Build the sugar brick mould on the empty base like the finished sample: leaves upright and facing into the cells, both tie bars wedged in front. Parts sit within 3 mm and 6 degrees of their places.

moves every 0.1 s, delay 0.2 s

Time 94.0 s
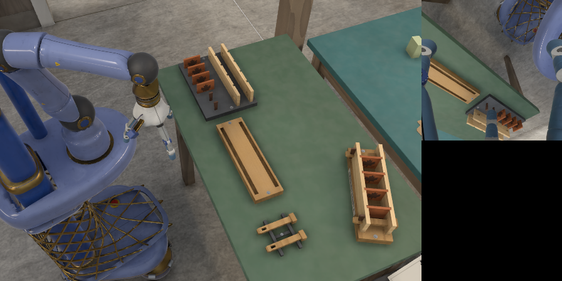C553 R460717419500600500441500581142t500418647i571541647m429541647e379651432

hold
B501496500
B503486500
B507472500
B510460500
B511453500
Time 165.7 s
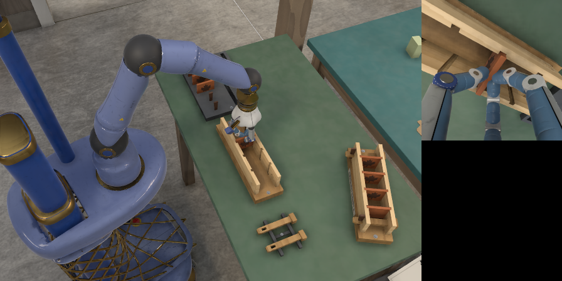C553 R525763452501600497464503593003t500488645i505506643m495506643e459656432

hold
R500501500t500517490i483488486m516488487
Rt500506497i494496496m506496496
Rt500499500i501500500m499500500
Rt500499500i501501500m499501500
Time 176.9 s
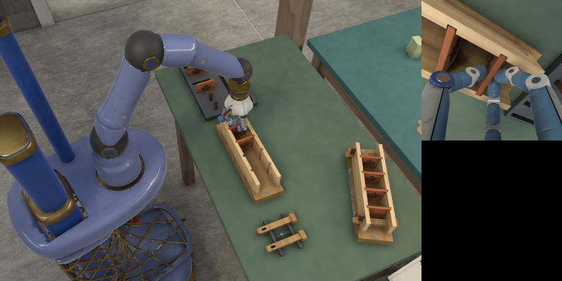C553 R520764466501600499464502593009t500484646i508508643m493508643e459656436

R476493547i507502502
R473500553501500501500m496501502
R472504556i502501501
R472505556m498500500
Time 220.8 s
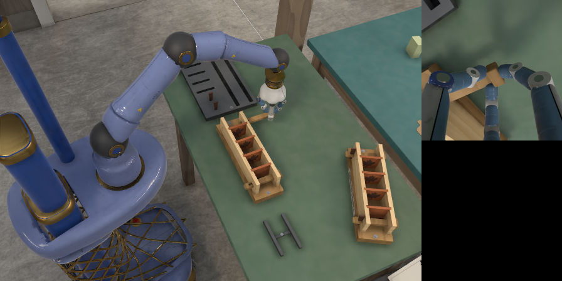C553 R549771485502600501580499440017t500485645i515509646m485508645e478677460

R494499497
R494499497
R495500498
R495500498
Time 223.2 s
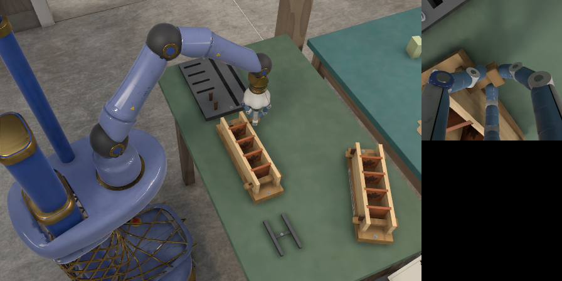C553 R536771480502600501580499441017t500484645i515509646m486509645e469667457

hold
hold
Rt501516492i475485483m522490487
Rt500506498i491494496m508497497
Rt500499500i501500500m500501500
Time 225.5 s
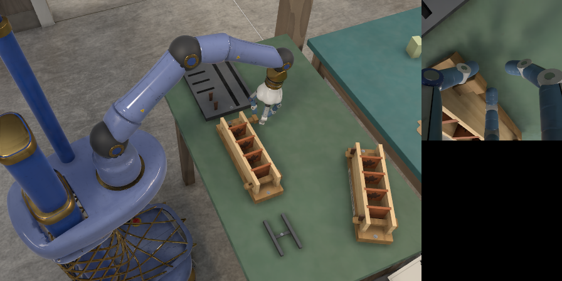C553 R543772483480598492578511438041t500472646i525514646m475514647e481681462

R481501502499500503500
R481499496
R486499495
R490499496
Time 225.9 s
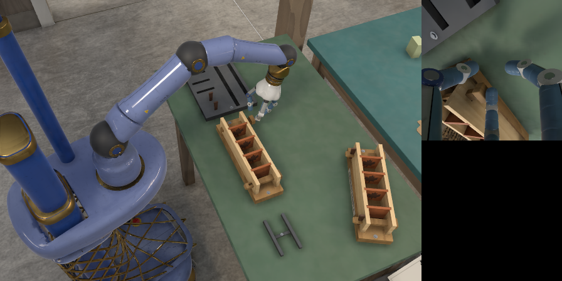C553 R537773487471595488576515437041t500472646i525514646m475514646e485689465

R492499497
hold
hold
R501500500
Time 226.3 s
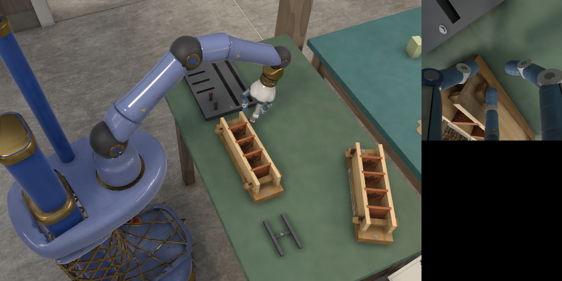C553 R533773485471595488576515437040t500472646i525514646m476515646e481684465

R503499501
R506497502
R506496503
R504496502
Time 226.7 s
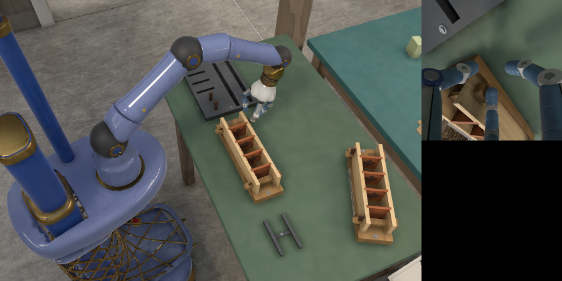C553 R534773485471595488576515437040t500472646i525514646m476514646e482684465

hold
hold
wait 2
R496491502500497498500t500505500i496498500m504498500
R490482506500493496500
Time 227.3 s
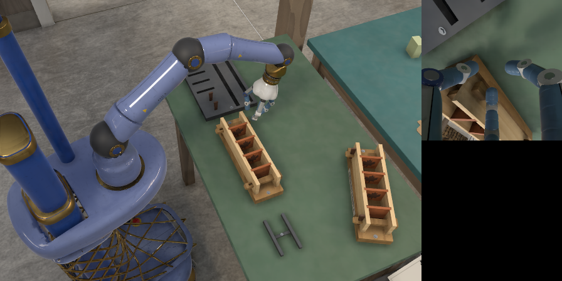C553 R536772486471595488576515437040t500472646i525514646m476514646e483685465

R477479512500483492500i496498500m504498500
R466484518501473488500t500503500i496498500m504498500
R457489523502467485500t500505498i493496497m507496497
R453493524504465484500t500501500i499499500m501499500
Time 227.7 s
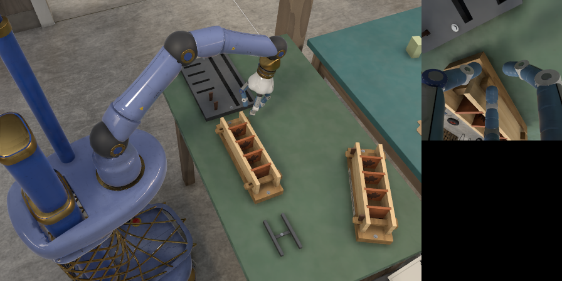C553 R531766489478597485584511447032t500477646i521512646m479513646e475678465

R451497525506465484500t500504499i495497498m504497498
R452498524508465486500t500508497i490494496m510494496
R455499522509467488500t500501500i499499500m501499500
R460500519510471490500t500497501i504502502m496502502
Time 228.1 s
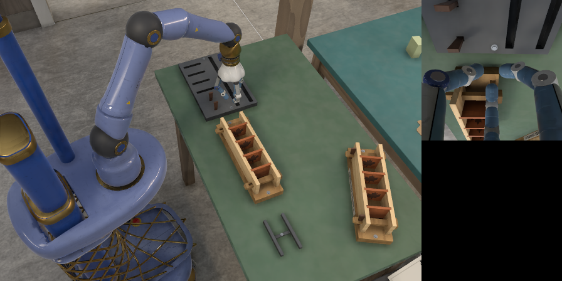C553 R513763499509599488599490494024t500480646i517510645m483510645e453661462

R470504515507479494500t500494503
R481507510504488497500
R491506505
R497502501501499500500
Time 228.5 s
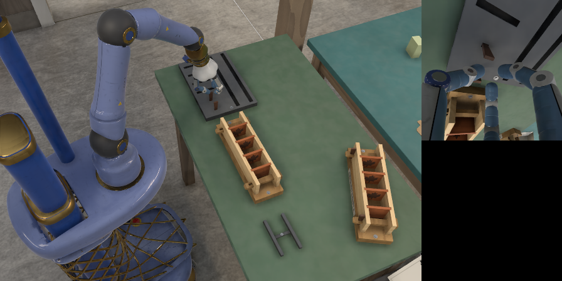C553 R497764507525597507591474532023t500480646i517509646m483510646e440653453

R500500500
hold
hold
R500507500500501500500
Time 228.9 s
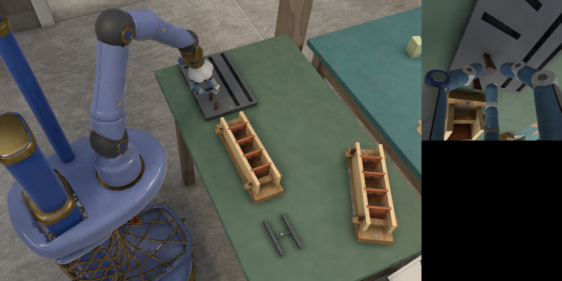C553 R495765509526596510589472536027t500479647i518510646m481510646e440653453

R500514500
R501516500
R501513499
R500508499
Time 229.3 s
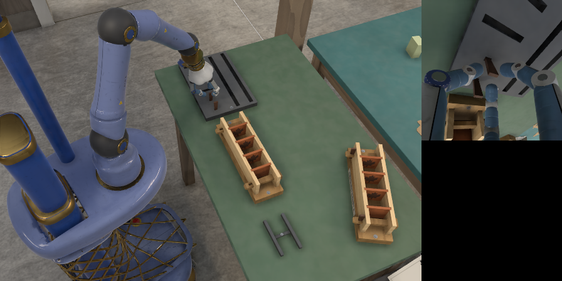C553 R495769509526596510590473535027t500479647i518510646m481511646e441654455

hold
hold
Rt500504499i498499500m502499500
Rt500506499i496498500m504498500
Rt500505500
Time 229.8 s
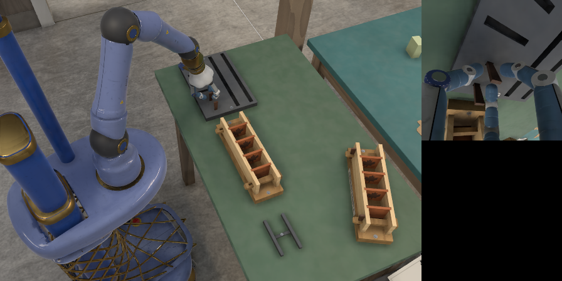C553 R495772509526596510590472535027t500479647i518510646m481511646e442655457

Rt500504500i496498500m504498500
Rt500504500i496498500m504498500
Rt500505500i496498500m504498500
Rt500504500i496498500m504498500
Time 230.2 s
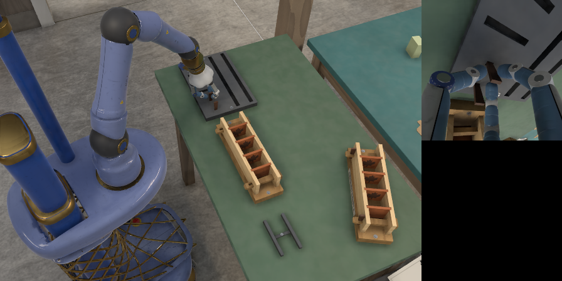C553 R495772509526596510590473535017t500484646i515508646m485509646e442655457

Rt500504500i496498500m504498500
Rt500505500i496497500m504498500
Ri496497500m504497500
Rt500501500i499499500m501499500
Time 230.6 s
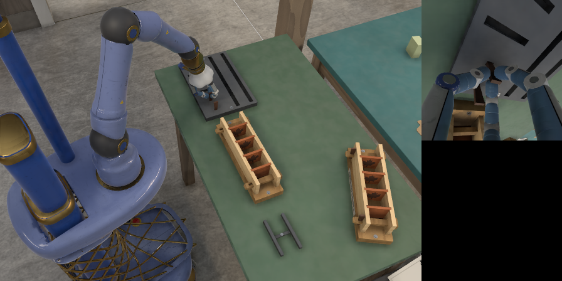C553 R495772509526596510590472535008t500489646i511506647m489506647e442655457

Rt500502499i495498497m505497497
Rt500505497i490496494m510495494
hold
Rt500505497m509497495
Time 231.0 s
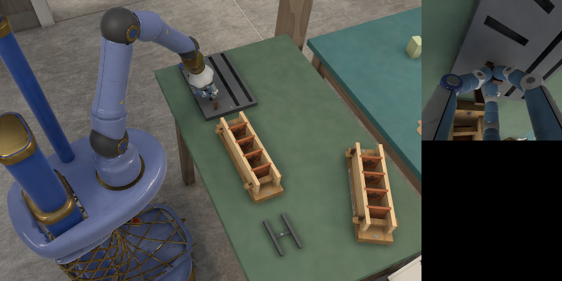C553 R495772509526596510590473535004t500492647i510505647m490505647e442655457

hold
hold
R500489500
R500477497501500500500
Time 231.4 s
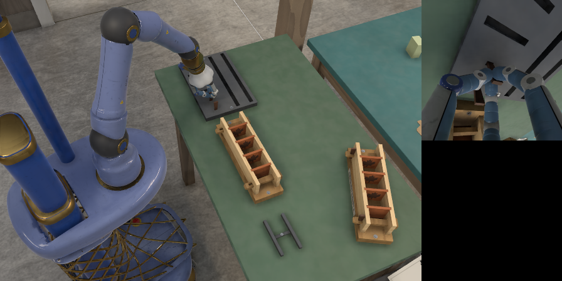C553 R495772509526596510590473535002t500493646i509504646m491505646e442655457

R503467484504500501500
R506463469506501501500
R509466453509501502500
R510473444511500502500
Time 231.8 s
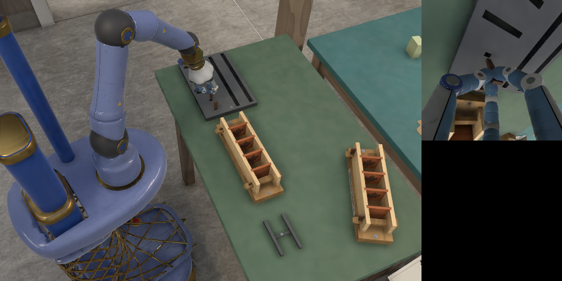C553 R495764507525596512590472534002t500493646i509504646m491505646e439652450

R512479438511500502500
R513484437511500502500
R512494441511500502500
R510505449509500501500
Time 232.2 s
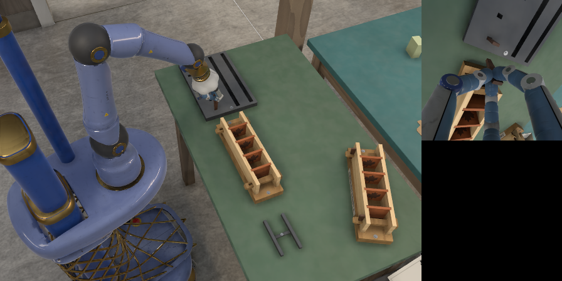C553 R499751485524594526591469529002t500493646i509504646m491505646e428647431

R507514467506501500500t500503498i490498495
R503518484
R501513494
Rm510497495
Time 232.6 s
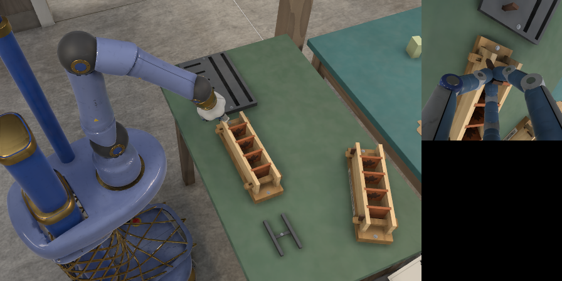C553 R503752464522589539591467524002t500493646i509504646m491505646e425647425

hold
hold
Rm509498495
hold
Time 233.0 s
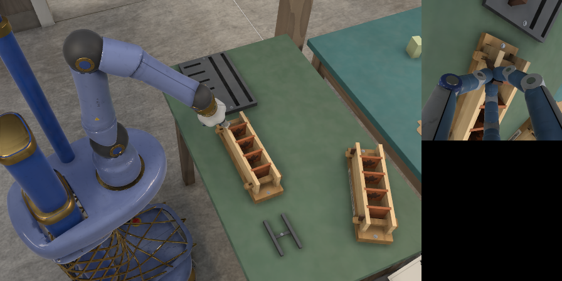C553 R503755463522589539591467524002t500493645i508505646m491505646e428647427

hold
R500501500m510498495
R500503500501499500500t500502499
R501505500501499499500
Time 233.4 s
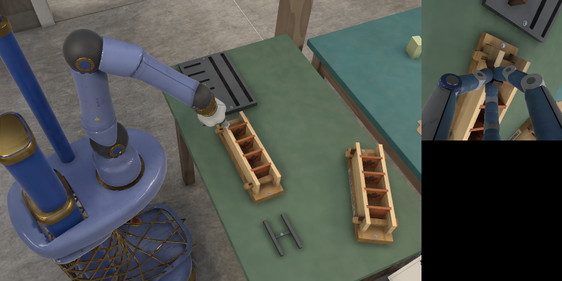C553 R503755463522589539591467524002t500493645i508505646m491505646e427647427

R501506500501499499500
R500506500
R501506500
R501506500
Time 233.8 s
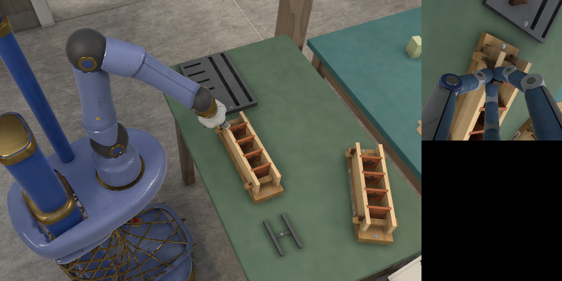C553 R504757463523589540591466525002t500493645i508505646m491505646e429647428

R501505500
R501503500
R501502499
R501502499
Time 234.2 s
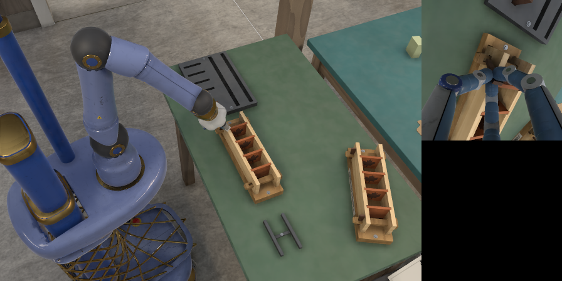C553 R504760463522589540591466525002t500493645i508505646m491505646e431648429

R500501499499500499500
R500501500498500499500
R498501502494500498500
R498502505490500496500
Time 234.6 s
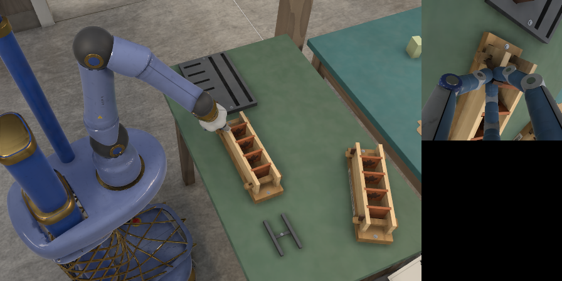C553 R504760463523589540590465525002t500493645i508505646m491505646e432648429

R497501506489500496500
R497502506489500496500
R498502506489500496500
R498502506490500495500t500501499
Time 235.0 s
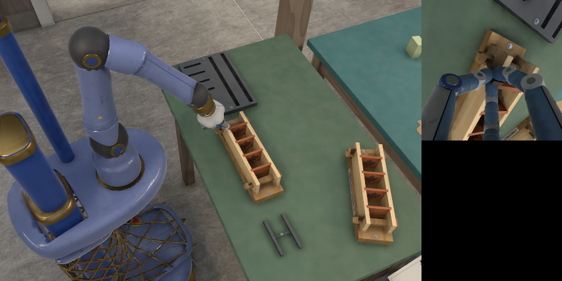C553 R503761464527592530589465529002t500493645i508505646m491505646e430648429

R499502506491500496500i490498495
R499504504494500497500
R500505502
R500506500t500502500
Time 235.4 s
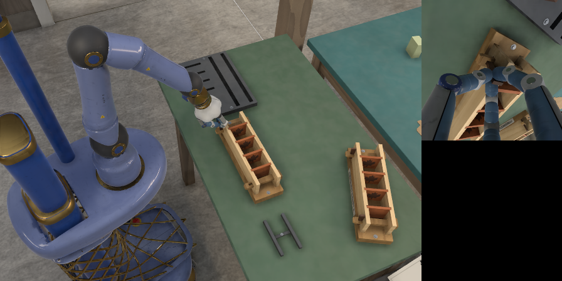C553 R503762466533593516586464535002t500493645i508505646m491505646e429648430

R500506500
R500506500
R500505500
R500505500
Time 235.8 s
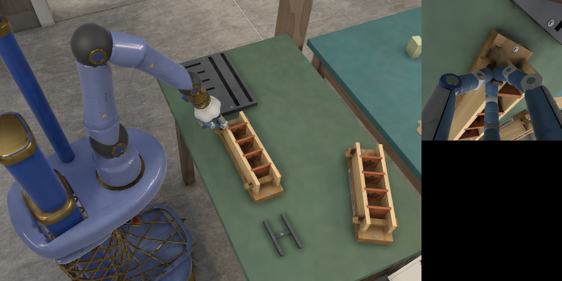C553 R503765467534593514586463536002t500493646i508505646m491505646e431648432

R500506500
R500504500
hold
R500500500t500501499
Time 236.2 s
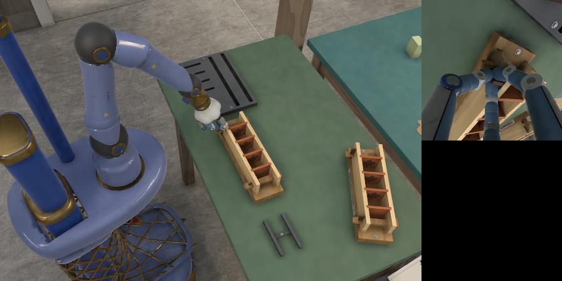C553 R503767467534593514586463536002t500493646i508505646m491505646e433648434

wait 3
Rm510499495
hold
Rt500501500i494498497m506499498
R499500500t500501500i499500500m501500500
R498500500t500499500i501500500m499500500
R497500499t500498500i501501500m499501500
R497499499t500497500i502501499m499501499
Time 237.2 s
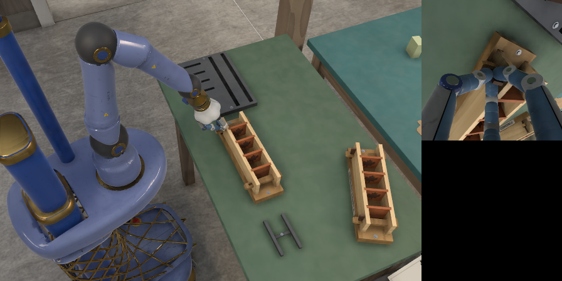C553 R503767467534593514586463535003t500493646i509505647m490505647e433648434

R497498499t500496500m498501499
R497497499t500494500i504502500m496502500
R497495498t500494500
R497493498t500496501m498501501
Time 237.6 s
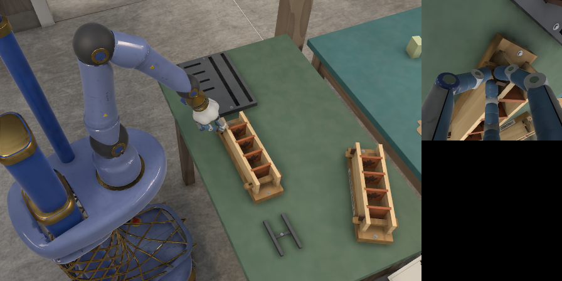C553 R501767466534593514586463536008t500489646i511506646m489506646e432648433

R497492499t500498501
R498493499t500499501
hold
hold
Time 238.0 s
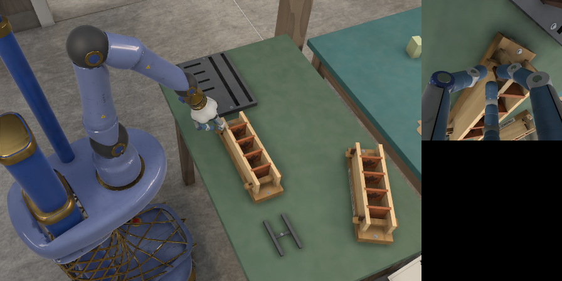C553 R500764466534593514586463536016t500484646i514508647m486508647e429647430

hold
hold
hold
R500493507500501501500t500496500i504502500m497502500
R499487518t500495500i504503500m496503500
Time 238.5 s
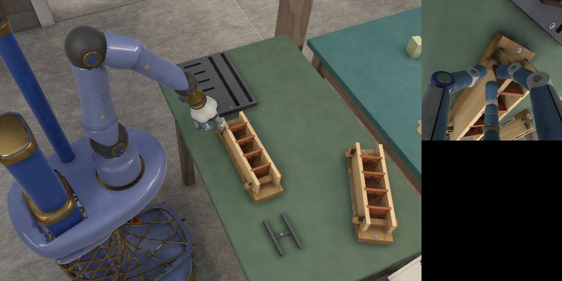C553 R500763465534593514586463536016t500484647i514508647m486508647e428647430

R499490535499500503500
R500498551498500504500
R500506559498501505500
R499509556498501505500
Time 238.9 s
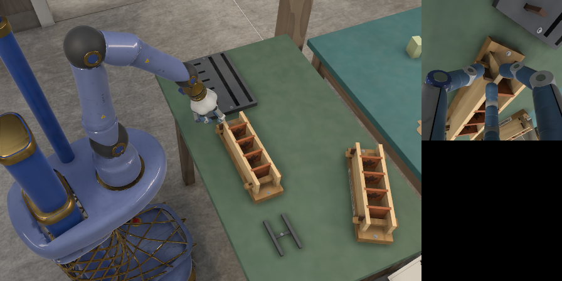C553 R500760473532594513587465535024t500480647i517510647m483510647e428647431

R499511540
R500511524500500502500
R500507511
hold
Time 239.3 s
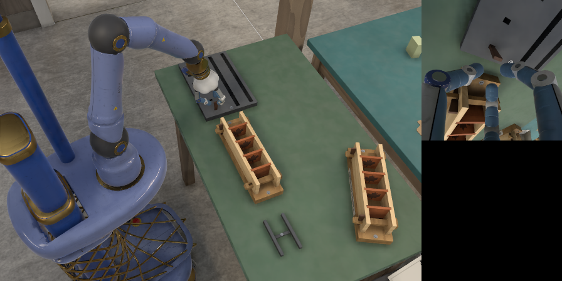C553 R500763495526596509590472535026t500479647i518511647m482511647e438651445

hold
R500500499
hold
hold
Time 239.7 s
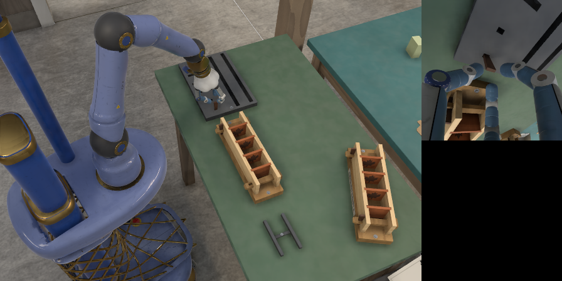C553 R499765498525596510590473535026t500479647i518511647m482511647e440652448

hold
R500506499
R499513499
R499516500
R500513500
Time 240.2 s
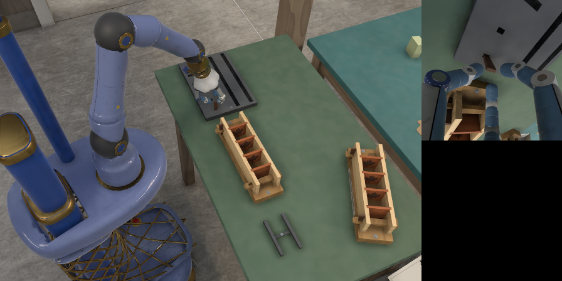C553 R499766497525596510590473535026t500479647i518511647m482511647e441652448

R500508499
hold
hold
Rt500503500i498498500m503498500
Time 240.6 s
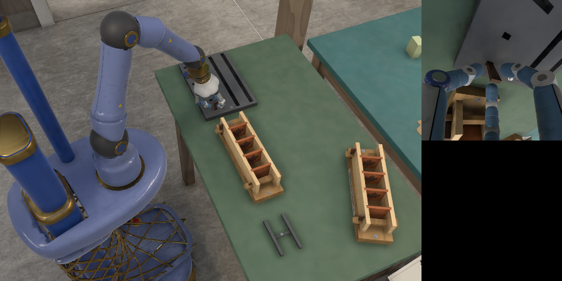C553 R499772497525596510590473535026t500479647i518511647m482511647e443653451

Rt500505500i496497500m505497500
Rt500505500i496497500
Rt500505500i495497500m505497500
Rt500505500i495497500m505497500
